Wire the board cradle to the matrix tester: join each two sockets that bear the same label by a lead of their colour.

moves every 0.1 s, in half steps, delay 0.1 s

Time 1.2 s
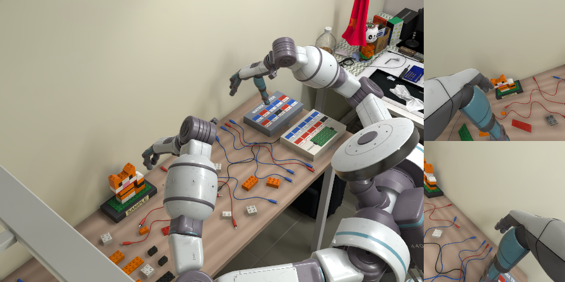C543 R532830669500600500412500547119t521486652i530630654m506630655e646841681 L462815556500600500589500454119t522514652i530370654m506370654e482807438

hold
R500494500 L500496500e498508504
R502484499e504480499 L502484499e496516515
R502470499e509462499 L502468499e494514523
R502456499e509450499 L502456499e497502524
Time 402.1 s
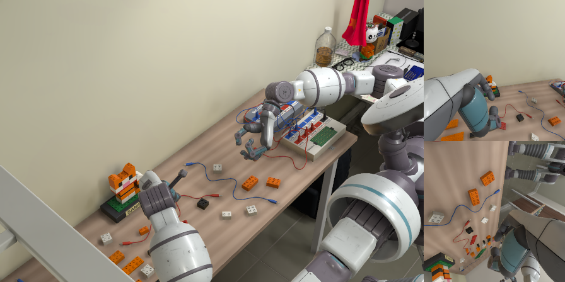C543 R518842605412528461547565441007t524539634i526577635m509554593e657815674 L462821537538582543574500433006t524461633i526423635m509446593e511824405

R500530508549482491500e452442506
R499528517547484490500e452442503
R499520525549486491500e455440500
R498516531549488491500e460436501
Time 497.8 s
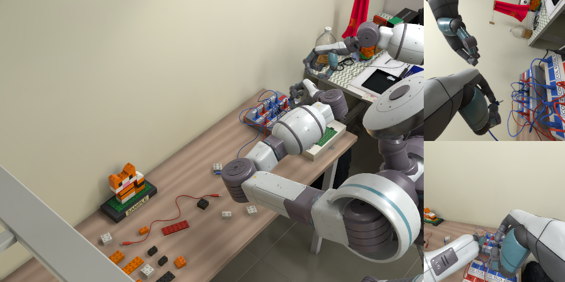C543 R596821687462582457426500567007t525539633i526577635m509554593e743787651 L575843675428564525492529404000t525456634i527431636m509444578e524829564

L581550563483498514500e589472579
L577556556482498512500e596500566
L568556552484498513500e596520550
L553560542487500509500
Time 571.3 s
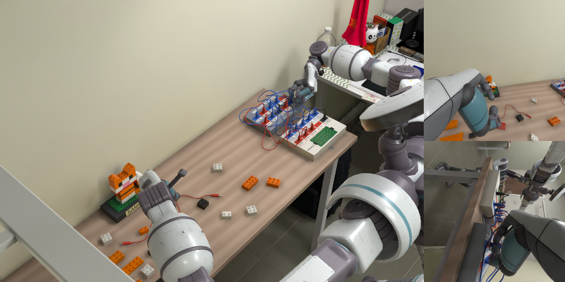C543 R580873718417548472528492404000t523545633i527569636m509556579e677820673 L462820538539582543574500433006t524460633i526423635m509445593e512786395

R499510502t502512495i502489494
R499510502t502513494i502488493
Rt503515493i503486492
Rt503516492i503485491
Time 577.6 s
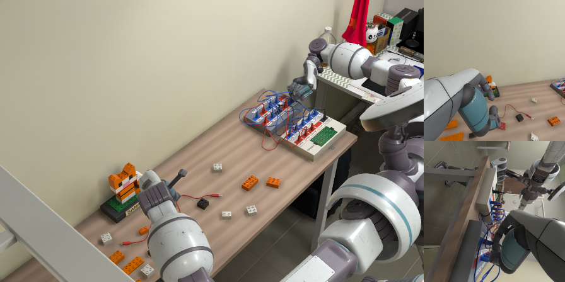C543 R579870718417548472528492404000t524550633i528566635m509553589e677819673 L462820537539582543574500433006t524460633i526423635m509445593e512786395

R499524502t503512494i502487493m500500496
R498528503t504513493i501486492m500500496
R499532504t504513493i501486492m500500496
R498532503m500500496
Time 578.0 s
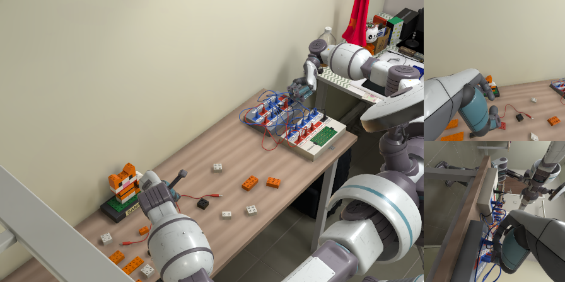C543 R579870718417548472528492404000t521551631i528566635m509554584e676820673 L462820537539582543574500433006t524460633i526423635m509445593e512786395

Rt506512494i503485492m500500497
Rm500501498
hold
Rm500502498
R498524503
R499512502
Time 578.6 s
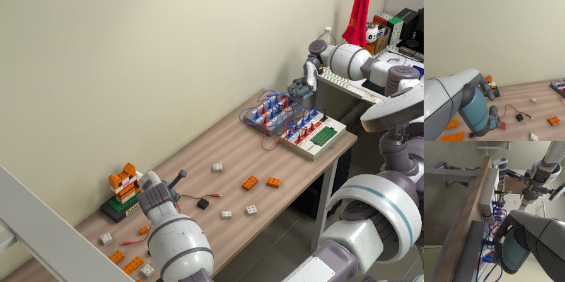C543 R579871718417548472528492404000t519552631i528566635m509556579e676820673 L462820537539582543574500433006t524460633i526423635m509445593e512786395

R500498500i503485492
R500496500t507506497i502491494m500499503
Rt504496500i500503498m500498509
Rt502489502i498511500m500499508
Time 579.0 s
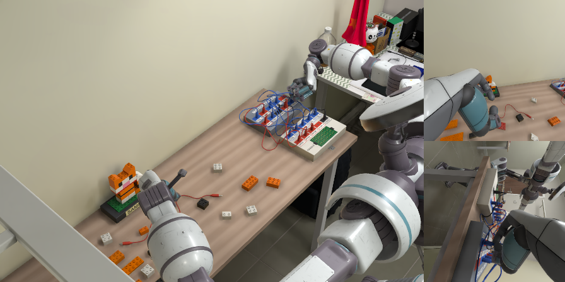C543 R579870718417548472527492404000t521551631i528565635m509555580e678819673 L461821538539582543574500433006t524460633i526423635m509445593e512787395

Rt503488503i498512501m500499510
Rt503490502i499509501m499500507
Rt502496500i500503500
hold
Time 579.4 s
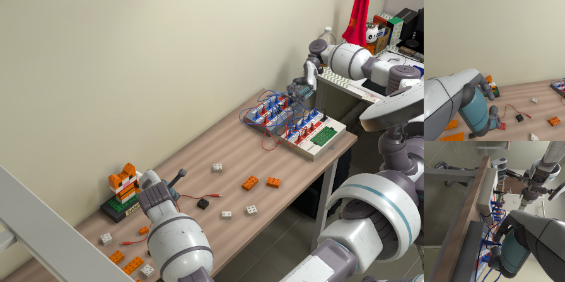C543 R579870718417548472528492404007t524538634i526578635m508554592e677819673 L461820538539582543574500433006t524460633i526423635m509445593e512786395

Rt500501500
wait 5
R503498502
R508496503
R516488505
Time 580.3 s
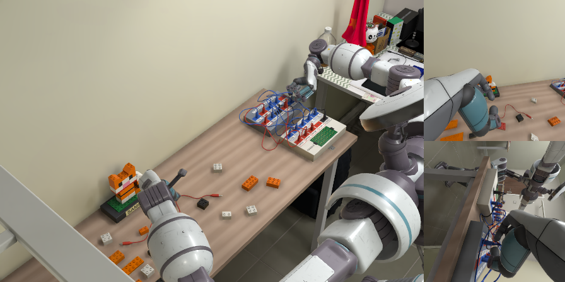C543 R580870719417548472528492404007t525539633i527578635m508554593e678819673 L461821538539582543574500433006t524460633i526423635m509445593e512786395

R524482509t499498500i499502500
R531468509t499495500i499504500e526478503
R532458508498502499500
R519450495495504496500
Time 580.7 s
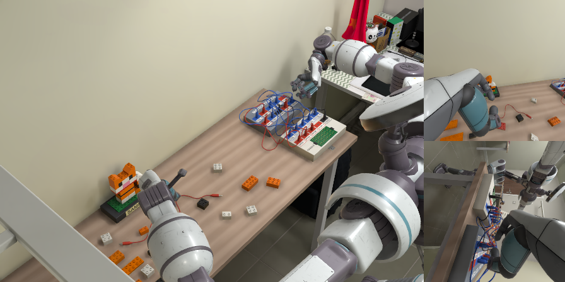C543 R585863720417548472527491404012t524535633i526581635m508554593e683815673 L462821538539582543574500433006t524460633i526423635m509445593e512786395

R500454480491508495500t500499500
R474460459487512495500
R456468443482516491500
R442474429479518488500
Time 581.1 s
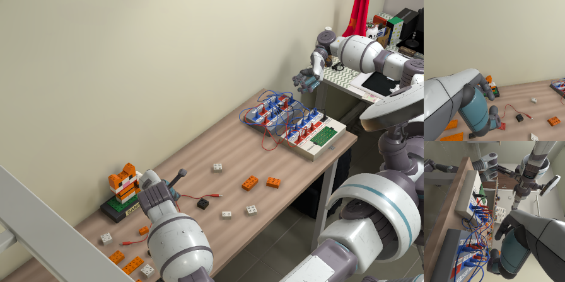C543 R581855713417550475518482403014t524534633i526582635m508554593e691813673 L462821538539582543574500433006t524460633i526423635m509445593e512786395

R434476423476520489500
R429480419474522487500e524496496
R429484419473522489500e518496496
R429486416475522490500
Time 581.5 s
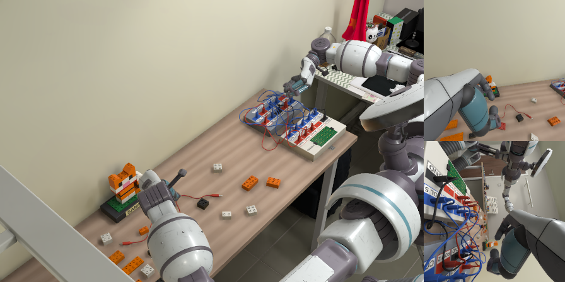C543 R567851696419554479501464407014t524534633i526582635m508554593e696812672 L462820538539582543574500433006t524460633i526423635m509445593e512786395

R427490418476522489500
R431490420476522489500
R432492424476520489500
R431494423476520489500
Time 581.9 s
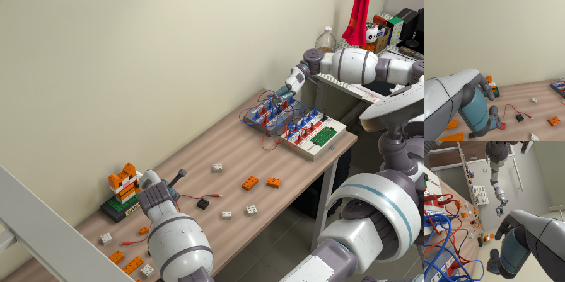C543 R552849680421558482483450415014t524534633i526582635m508554593e697813671 L462821538539582543574500433006t524460633i526423635m509445593e512786395

R429494419476522489500
R427496418476522489500e482504504
R427496418476522489500
R429496419477522490500
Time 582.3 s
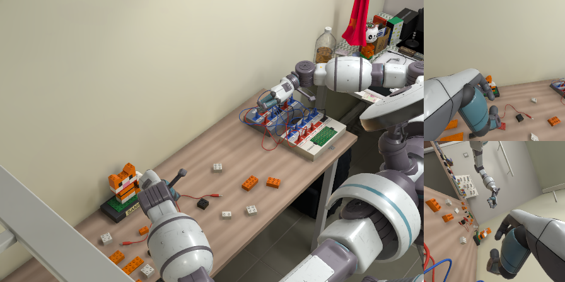C543 R537848663424563483465439429014t524534633i526582635m508554593e693814672 L462821538539582543574500433006t524460633i526423635m509445593e512787395

R431498423477522490500
R429498422477522490500
R426500419476522489500
R426500416477522487500
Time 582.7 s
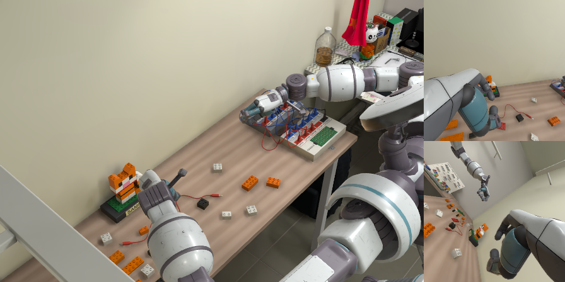C543 R522848647427566484450432447014t524534633i526582635m508554593e684815673 L462820538539582543574500433006t524460633i526423635m509445593e512787395

R426500419477522487500
R428500420477522487500
R431502423479522488500
R429504422479522488500
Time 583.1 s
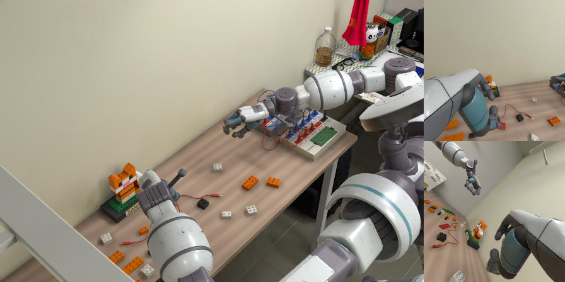C543 R507848630431570483436430468014t524534633i526582635m508554593e669811675 L461821538539582542574500433006t524460633i526423635m509445593e512787395

R426506419477522487500
R425506418477522487500
R426506419477522487500
R428506420477522487500
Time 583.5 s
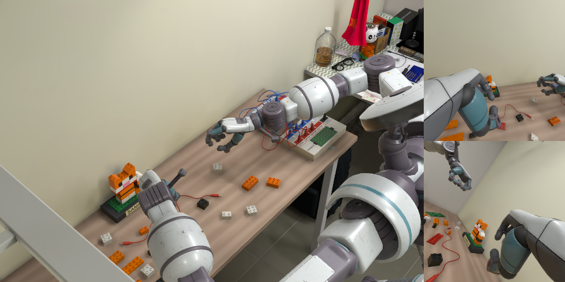C543 R492849614435574481427433490014t524534633i526582635m508554593e649809674 L461821538539582542574500433006t524460633i526423635m509445593e512787395

R431508423479522488500
R429508422479522488500e398516468
R428510420477522487500e393516462
R425510418477522487500e391518455
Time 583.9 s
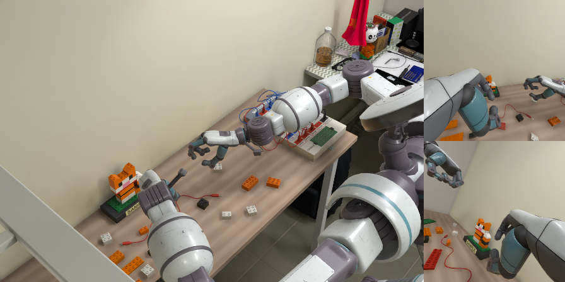C543 R478851597439576478421440513014t524534633i526582635m508554593e628812668 L462820538539582542574500433006t524460633i526423635m509445593e512786395

R425514418477524487500e392526446
R426512422479524488500e397528440
R430514424480522487500e404528437
R431516423479522488500e405530430
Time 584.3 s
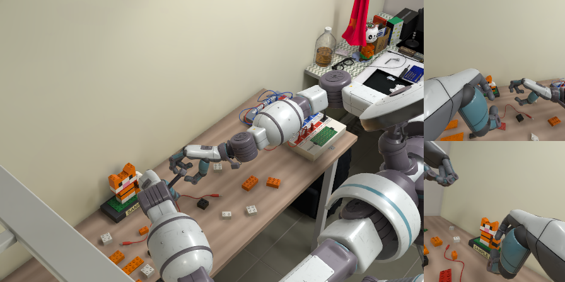C543 R463854581443578474419452535014t524534633i526582635m508554593e607817656 L461821538539582542574500433006t524460633i526423635m509445593e512786395

R428518420477522487500e405530423
R426520419477522487500e407530414
R425524418477522487500e410532407
R426526419477524487500e415532401
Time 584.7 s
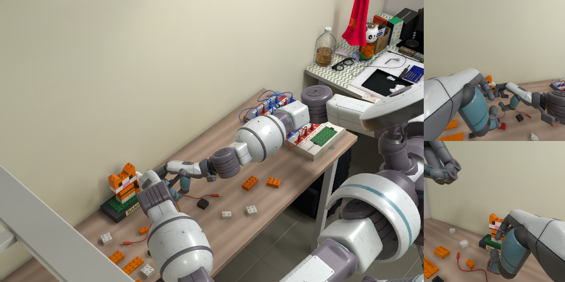C543 R448858564446578469422468554014t524534633i526582635m508554593e588823639 L461821538539582542574500433006t524460633i526423635m509445593e512787395

R428530420477524487500e422530395
R430534424477522487500e430528394
R434538428479522488500e437528395
R439546432479522488500e444528393
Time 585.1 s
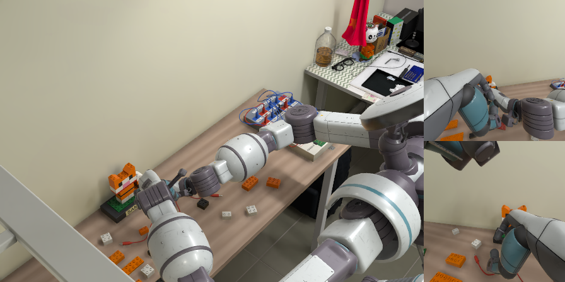C543 R434865549448578464430486570014t524534633i526582635m508554593e573829618 L461821538539582542574500433006t524460633i526423635m509445593e512786395

R441550436480520490500e452526393
R451552449485518490500e463520408
R467554464491512493500e477520429
R484548482495508496500e492520455
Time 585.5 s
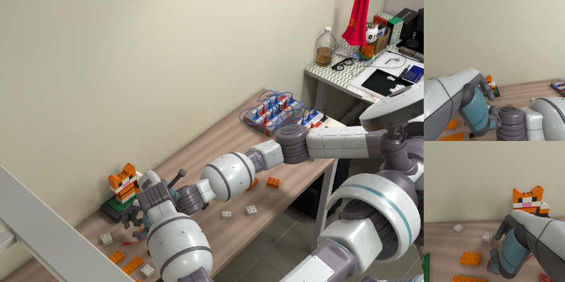C543 R424876538449577461438499579014t524534633i526582635m508554593e566834600 L461821538539582542574500433005t524460633i526423635m509445593e512787395

R495540493e500518477
R500530500e502514491
R500520500e502508497
hold
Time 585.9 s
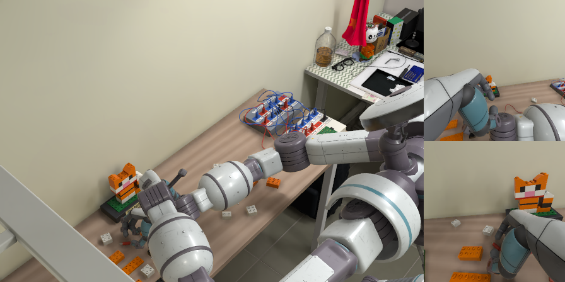C543 R423882537449577461439500580014t524534633i526582635m508554593e566836597 L462821538539582543574500433005t524460633i526423635m509445593e512787395

R498504499
hold
R500500500
hold
R498504503
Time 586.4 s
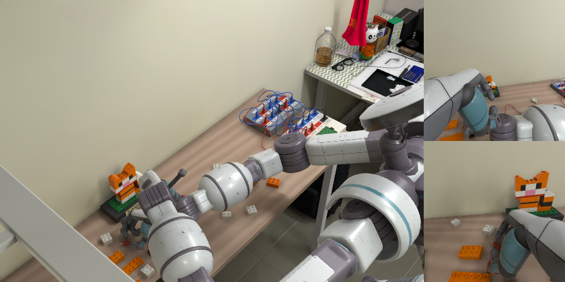C543 R423882537449577461439500580014t524534633i526582635m508554593e566836596 L462821538539582543574500433005t524460633i526423635m509445593e512787395

R493508505
R491516505
R489520507
R492520507
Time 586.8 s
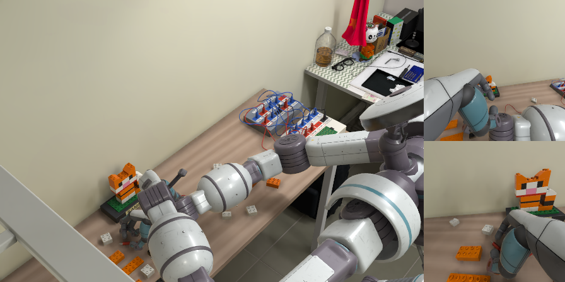C543 R421885538449577461439500580014t524534633i526582635m508554593e565837595 L462821538539582543574500433005t524460633i526423635m509445593e512787395

R495518503
R498516499
R500516500500502500500
R500510500
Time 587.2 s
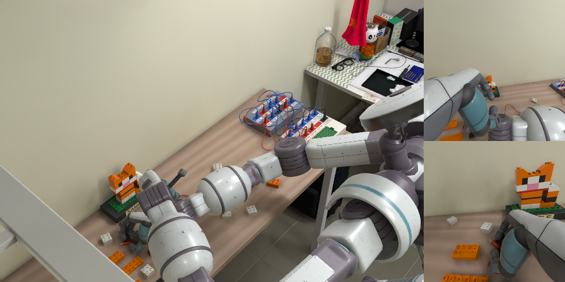C543 R421889539449577462440500580014t524534633i526582635m508554593e566839593 L462821538539582543574500433005t524460633i526423635m509445593e512787395

R500506500
R500506500
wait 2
Rt499503500i500497500
R502506501t499505500i500495500
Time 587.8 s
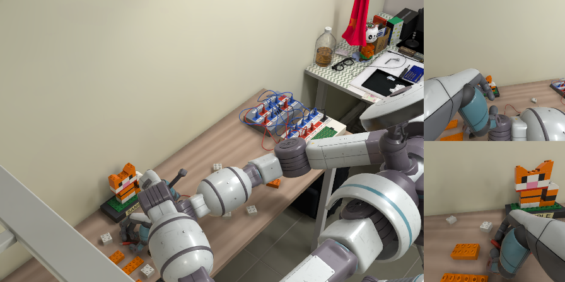C543 R421889539449577462440500580013t525535633i526581635m508554593e566839593 L462820538539582543574500433005t524460633i526423635m509445593e512787395

hold
Ri501495500
Ri501495500
Ri501495500
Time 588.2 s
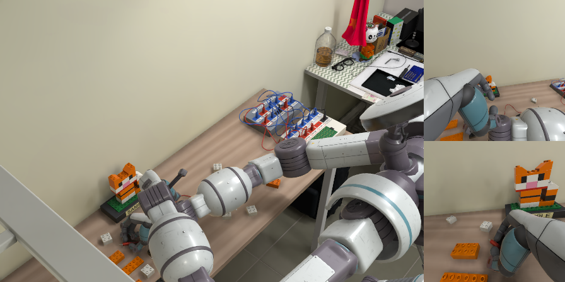C543 R421889539449577462440500580005t525539633i527575635m508554593e566839593 L462820538539582543574500433005t524460633i526423635m509445593e512787395

Rt499502500i500495500
Rt499503500i500495500
Rt498504500i500495500
Rt498499500i500498500
